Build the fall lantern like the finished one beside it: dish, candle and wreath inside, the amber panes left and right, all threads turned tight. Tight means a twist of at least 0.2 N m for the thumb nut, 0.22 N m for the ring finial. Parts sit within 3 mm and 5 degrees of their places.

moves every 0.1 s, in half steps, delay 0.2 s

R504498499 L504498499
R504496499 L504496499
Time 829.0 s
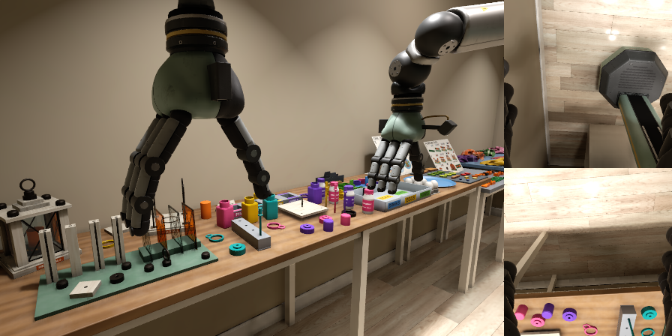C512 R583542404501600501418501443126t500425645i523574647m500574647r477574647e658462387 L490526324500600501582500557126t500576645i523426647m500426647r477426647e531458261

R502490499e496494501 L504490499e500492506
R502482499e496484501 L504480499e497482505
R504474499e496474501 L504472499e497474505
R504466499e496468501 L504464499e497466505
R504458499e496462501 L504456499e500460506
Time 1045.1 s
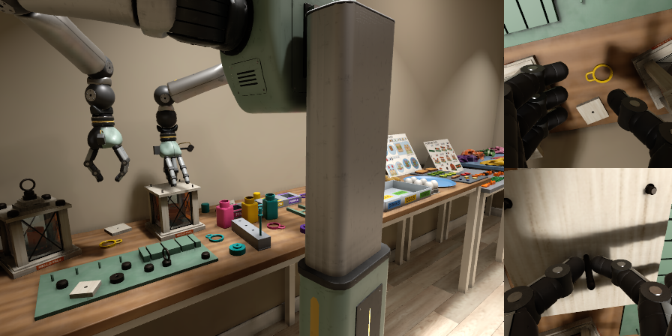C512 R423562508504599491563490423006t500487645i523586641m500511646r477579645e489461516 L397550457499600501402499478035t500527645i523474646m500474647r477474647e392444392

R541428516t500489500i500512491m500510500r500514492 L603560482500546500500e497544528
R572440531502500501500i500510492m500507500r500512492e558452572 L604560485502546499500e498536542
R598460545504500501500t500496500i500507494r500509493e578448585 L604560485500546500500
R609464552505500503500i500505496r500508493e587444581 L606560485500548500500e503554553
R613468551r500508493e590456569 L605562483499546498500e508572546
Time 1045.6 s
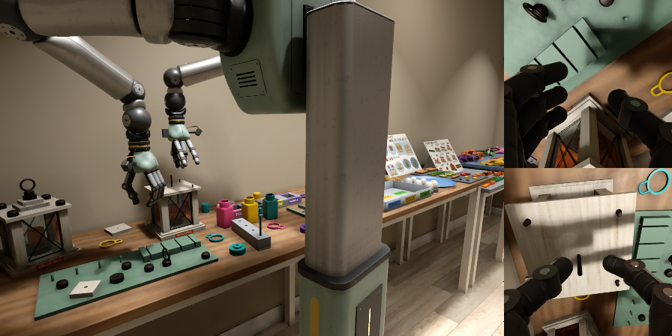C512 R436546515503600493563493423029t500476645i523599632m500522646r477596635e503448533 L424567453499600501402499522036t500527645i523474646m500474647r477474647e391455401

R610468548502500499500 L602562480499546498500
R607468546504500501500 L600560480502546499500
R608466550504500501500 L598560481502544499500
R610466550504500501500r500502498 L595556484500542500500
R606470549 L576546489500534500500
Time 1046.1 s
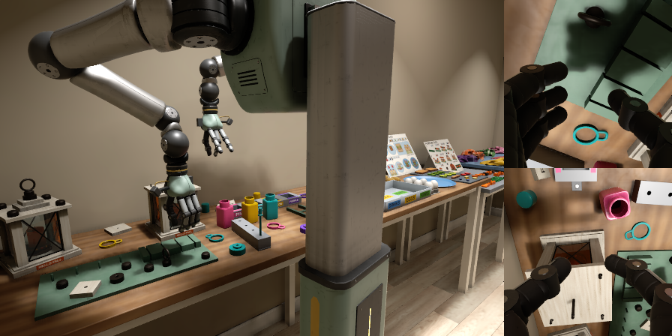C512 R465538529501600497563497422030t500476645i523603629m500523646r477602630e531438550 L451584448500600501421499561036t500527645i523474646m500474647r477474647e396474417

R599472547504500499500e598478520 L556534492500526500500e526556522
R579476533e576470507 L530516494500514500500e512540499
R553482519502500499500e551470499 L509504494e503514495
R525490510e522484498
R507496502e504494499
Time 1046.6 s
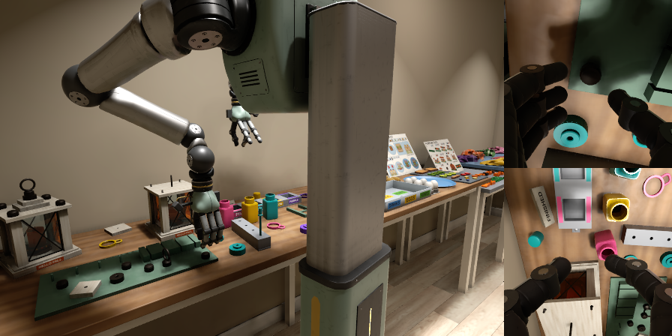C512 R488531540500600500563500422030t500476645i523603629m500523646r477601631e555432555 L464592446500600500434499575036t500527645i523474646m500474647r477474647e402485424

hold
hold
L502498499
hold
R501496496
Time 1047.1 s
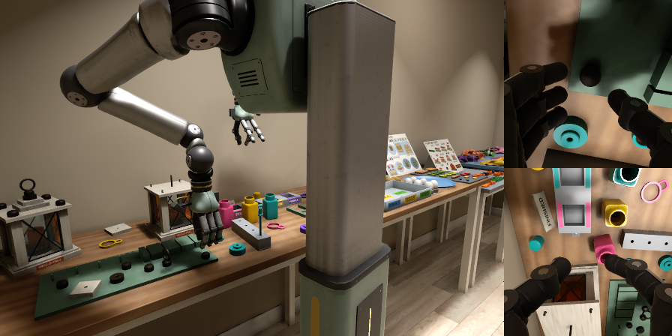C512 R489531541500600500563500422030t500476645i523603629m500523646r477601631e556431555 L463592446500600500434500575036t500527645i523474646m500474647r477474647e402485424

R499498496
R499498496
hold
hold
hold
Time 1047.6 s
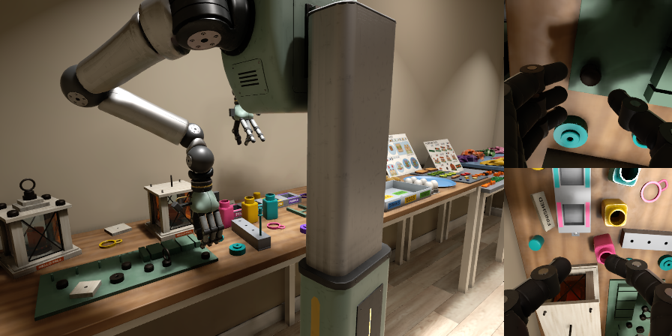C512 R488531540500600500563500422030t500476645i523603629m500523646r477601631e555431555 L463592446500600500434500575036t500527645i523474646m500474647r477474647e402485424

L499514498
L500528500
L500536500
L500538500
L500534500
L500526500
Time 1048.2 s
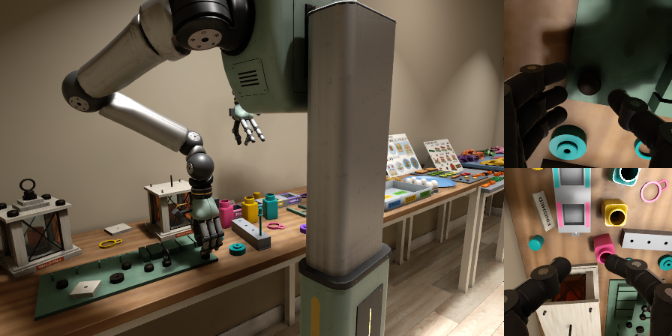C512 R488531540500600500563500422030t500476645i523603629m500523646r477601631e555431555 L463599447500600500434500575036t500527645i523474646m500474647r477474647e403490423

L499514498
L499504498
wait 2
Lt500496500i500503500m500504500r500504500
Lt500494500i500505500m500505500r500506500
Lm500505500
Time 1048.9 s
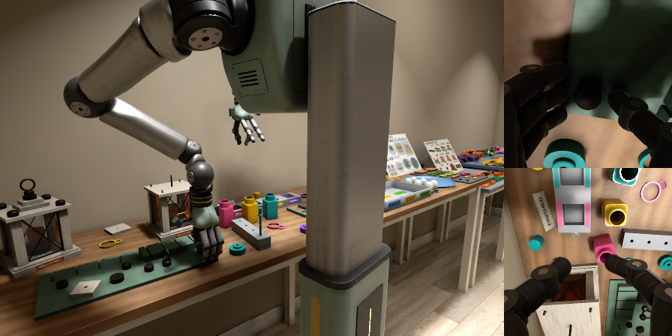C512 R488531540500600500563500422030t500476645i523603629m500523646r477601631e555431555 L463603447500600500434500575036t500527645i523474646m500474647r477474647e404492422

Lt500494500i500505500m500505500r500506500
Lt500495500i500505500m500505500r500505500
Li500505500m500505500
Lt500494498i500502499m500503499r500503499
Lt500488495i500504498m500506498r500505498
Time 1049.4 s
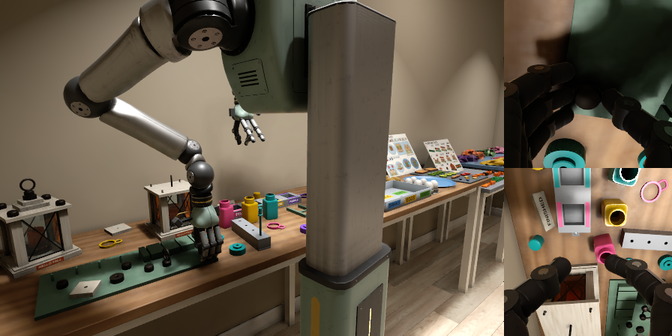C512 R488531540500600500563500422030t500476645i523603629m500523646r477601631e555431555 L463603447500600500434500575022t500520645i523481647m500480647r477482647e404492422

L502488499t500486494i500505498m500507497r500506497
L500464500t500490496i500503499r500504498
L493444514502484499500i500502500m500511497r500503500
L482436536500454500500t500495499m500513496r500501500
L471430557498426501500e489456515
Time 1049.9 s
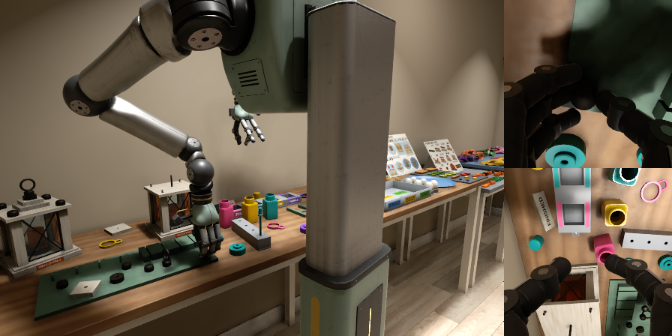C512 R488531540500600500563500422030t500476645i523603629m500523646r477601631e555431555 L462598447500600501433499574019t500514643i523486645m500478647r477488644e402488422

L465428571498412501500t500496499e492454519
L461426580500402500500t500496499m500509497r500499500e494454516
L461428578500400500500t500497499i500499500m500508498r500499501e496456518
L460426577500400500500t500498500i500498501r500498501e499440529
L462426576500402500500m500507498e503428536
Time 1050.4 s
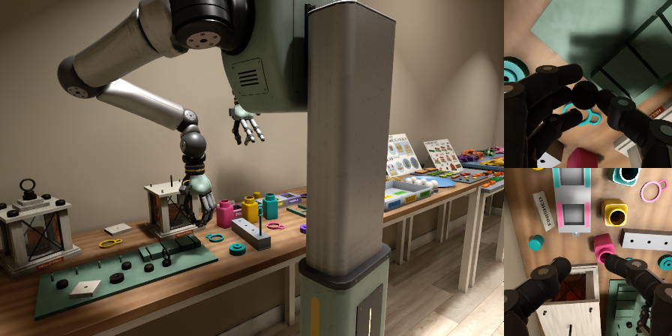C512 R488531541500600500563500422030t500476645i523603629m500523646r477601631e555431555 L454579465500600501400500509019t500516644i523486645m500479647r477488645e400476426

L461426580500400500500t500499500i500498501r500498501e507430535
L461432580500402500500e511440532
L456434584500400500500t500499500i500498501m500505499r500498501e513444536
L456440586500400500500e520444538
L455450588500402500500m500504499e526448543
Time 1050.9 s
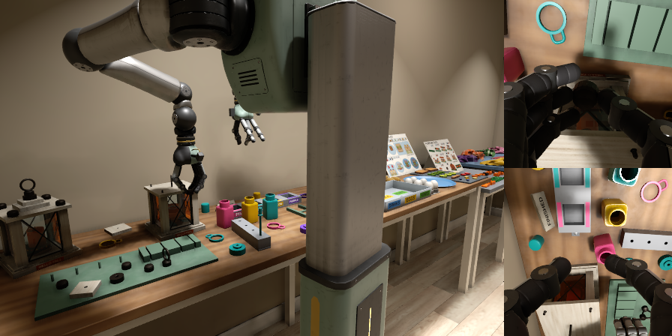C512 R489531540500600500563500422030t500476645i523603629m500523646r477601631e555431555 L443560487500600501433501426021t500518645i523484646m500479647r477486646e402458434

L454462593500402500500t500499499i500499500r500499500e533460549
L452474595501400502500e536492553
L452486593502400501500i500499500r500499500e544502557
R499498498 L458504583502408501500m500503499e548510558
L463520572502424501500t500497499m500505499e550526555
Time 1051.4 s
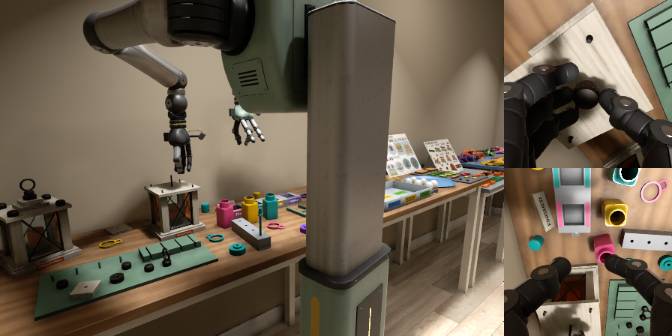C512 R489531540500600500563500422030t500476645i523603629m500523646r477601631e555430555 L430549512500600501519501402021t500519645i523483647m500480647r477485646e411451448

L474532550500438500500t500495498i500501499r500501499
L482530527502450501500t500494498i500502499m500506498r500502499
L492524508502468501500
L496514499501486502500m500507498
L499506498i500501500r500501500
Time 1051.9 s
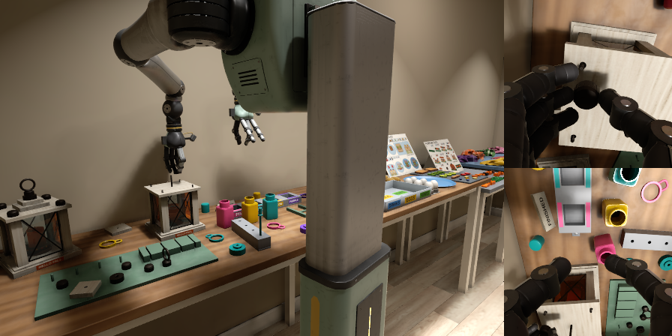C512 R489531541500600500563500422030t500476645i523603629m500523646r477601631e555431555 L423556527499600501572501431020t500518645i523483646m500480647r477486646e420458457

hold
hold
L501498496502500499500
Lt500496499
hold
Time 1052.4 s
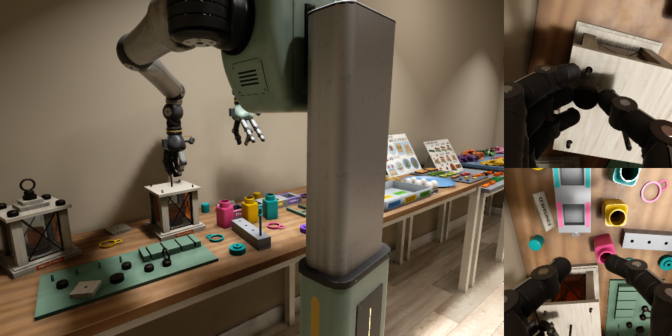C512 R489531541500600500563500422030t500476645i523603629m500523646r477601631e555431555 L422557528499600501575502434020t500517645i523484646m500480647r477487646e420459457

L502502499500492500500t500497499i500499500r500499500
L507506502500478500500m500506498
L512510505500468500500m500505498
L512512505500466500500m500506498
L507512504500476500500
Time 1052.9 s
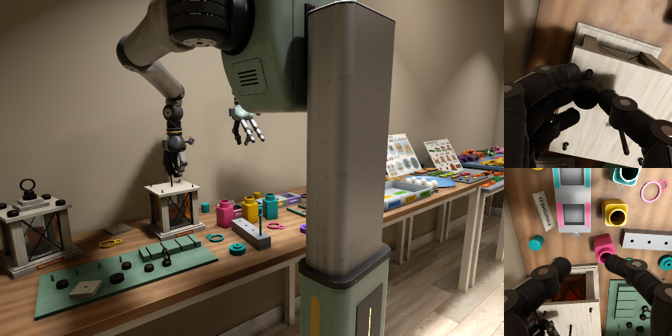C512 R488531541500600500563500422030t500476645i523603629m500523646r477601631e555431555 L423558529499600502581502442020t500518645i523484646m500480647r477486646e421461458

L504510501500488500500t500496499i500501500m500507498r500501500
L501510498
L500512494
L500510494
Lt500497499m500506498
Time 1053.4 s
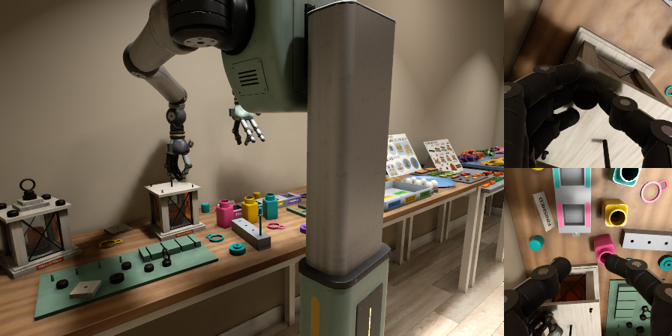C512 R489531541500600500563500422030t500476645i523603629m500523646r477601631e555431555 L424562530499600501589501455020t500518645i523484646m500480647r477486646e424465460

Lt500498499i500499500r500499500
Lt500499500m500506499
hold
L500502494500526500500t500495499i500502500m500509498r500502500
L498500494500572500500t500489496i500505499m500512496r500505499e506482507
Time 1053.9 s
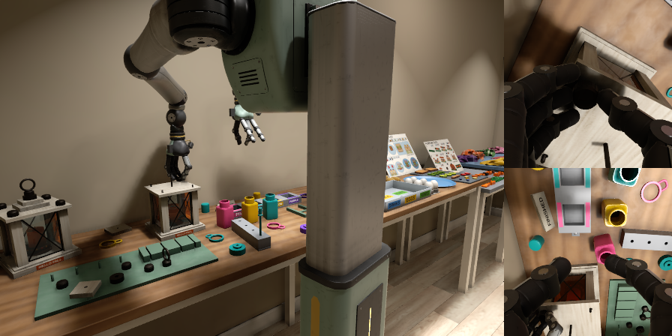C512 R489531541500600500563500422030t500476645i523603629m500523646r477601631e555431555 L424562530499600501589502455020t500517645i523484646m500479647r477486646e424465460

L498500494500602500500t500486494i500506498m500514495r500506498
L497500495498614501500t500487495m500513496
L497500495498616501500t500488496r500502499
L497500497500614500500t500490497e513472511
L497500497500616500500t500491497i500499500
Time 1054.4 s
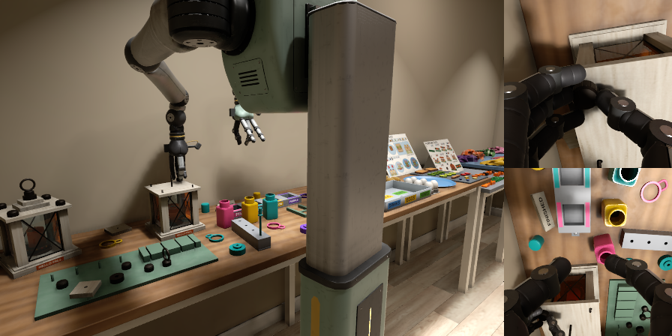C512 R489531540500600500563500422030t500476645i523603629m500523646r477601631e555431555 L424562530499600501525501403018t500516644i523489644m500480647r477491644e425459461

L498500499500618500500t500491497i500499501m500512496r500499501e509486512
L498500499500616500500t500492497i500498501e506500507
L498500499500616500500m500511497r500498501e503504505
L498502501500616500500t500493498m500510497e506508507
L500500500500614500500t500494498m500509497e505508505
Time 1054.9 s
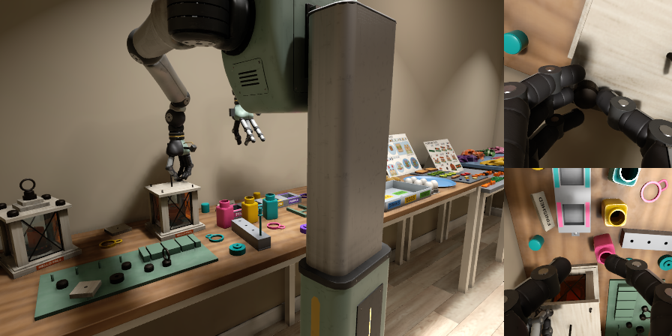C512 R488531540500600500563500422030t500476645i523603629m500523646r477601631e555431555 L424562529499600501427500432018t500516645i523488645m500480647r477490645e426455462

L502500499500614500500i500499500m500510497e503508505
L502502499500616500500r500499500e503508505
L502502499499616498500t500494498e508506506
L504500499499616498500e508504506
L504500499500614500500e505510505
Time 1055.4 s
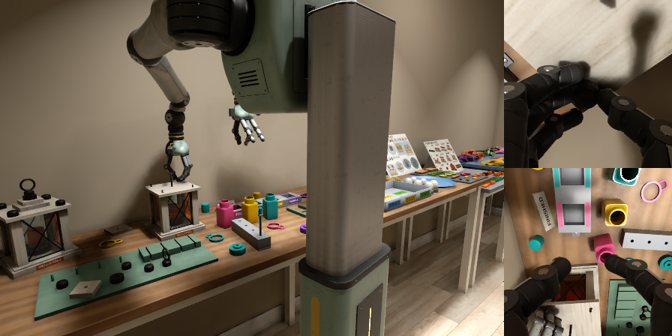C512 R488531540500600500563500422030t500476645i523603629m500523646r477601631e555431555 L423562530499600501405499530019t500517645i523487645m500480647r477489645e426455462

L504502499502616499500t500492497e502510501
L506502498500614500500m500510497r500501500e506506507
L505500497500616500500e505504505
L505500497500616500500m500511497e503506503
L505502495499616498500e507506502
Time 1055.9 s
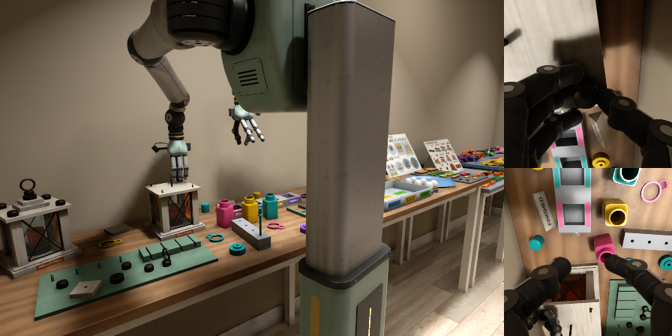C512 R488531540501600500563500422030t500476645i523603629m500523646r477601631e555431555 L423562530499600501478499598018t500517645i523487645m500480647r477489645e426455462

L507502494500614500500e507504502
L507502494500616500500e507508502
L504500493500616500500e503508503
Re496502499 L504502493500616500500e505508503
L502502493500616500500e505502503
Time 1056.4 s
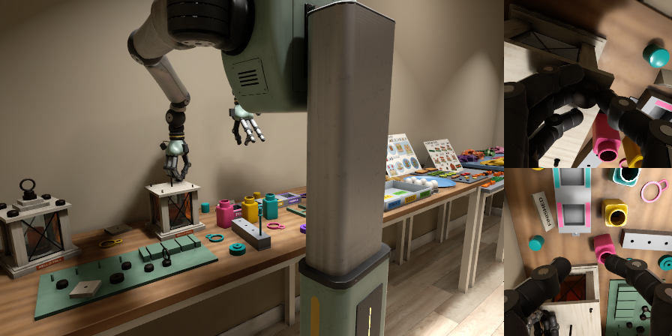C512 R489531541500600500563500422030t500476645i523603629m500523646r477601631e555430555 L424562531499600501574500567018t500516644i523487645m500480647r477490645e426455462

L502500491498616501500t500493498m500509497
L500500492498590501500m500512496
L500502494500544500500
hold
L498502494499502498500t500494498m500510497
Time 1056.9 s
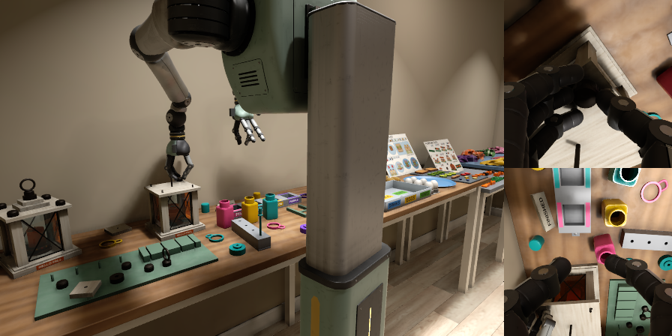C512 R489531541500600500563500422030t500476645i523603629m500523646r477601631e555431555 L424562530499600501600501491018t500516644i523487645m500480647r477490645e428452463

hold
L500502494t500495498r500499500
L500500494500502500500t500497499m500505498
L498498494500506500500t500499500m500501500r500501500
L498498494500508500500t500501500i500499500m500499500r500499500
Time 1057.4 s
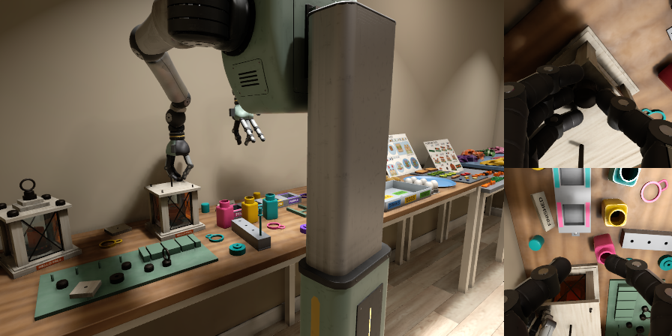C512 R489531541500600500563500422030t500476645i523603629m500523646r477601631e555431555 L424562530500600501599500489019t500516645i523487645m500480647r477489645e428452463

L498498494500508500500
L498498494500480500500t500501500i500498500m500499500r500498500
L499498496500434500500t500501500i500498500m500499500r500498500
L499500496500400500500t500505500i500494501m500495500r500494501
L499500496500392500500t500508500i500493501r500491501
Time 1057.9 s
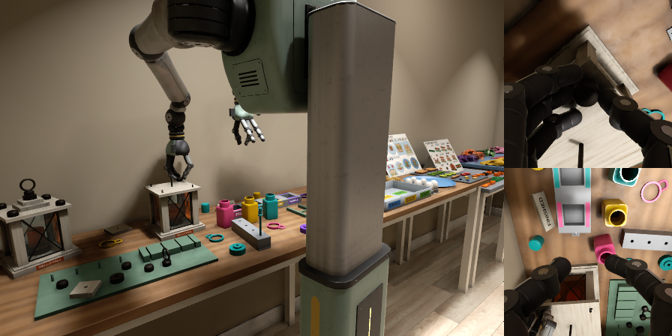C512 R489531541500600500563500422030t500476645i523603629m500523646r477601631e555431555 L424562530500600501600500508022t500518645i523486645m500478647r477488645e427453463

L499498496500390500500t500507500m500497500r500491501
L501498496500388500500t500504500i500496501m500500499
L501498496500388500500t500501500i500497501m500502500r500496501
L501498496500390500500m500502500
L501498496500388500500
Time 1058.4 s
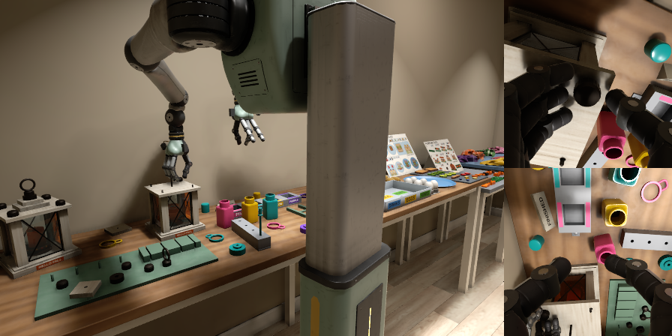C512 R488531541500600500563500422030t500476645i523603629m500523646r477601631e555431555 L424562530500600501545499589032t500525645i523478646m500475647r477478646e424461461

L501498496500390500500e505516505
L499500496500388500500
L501498498500388500500e508508508
L501500496500390500500e508502506
L501496498500388500500e508500508
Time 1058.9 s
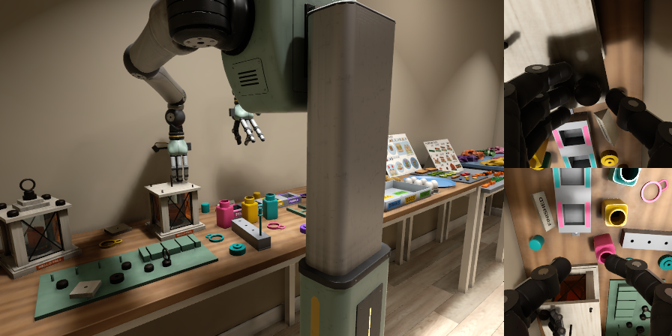C512 R488531541500600500563500422030t500476645i523603629m500523646r477601631e555431555 L424562530500600501447499585031t500525645i523477647m500477647r477477647e424465460

L501498496500388500500e507504504
L501498496500388500500e507504504
L499498496500388500500e508500506
L501498496500388500500e508500506
L501498496500388500500e507504504
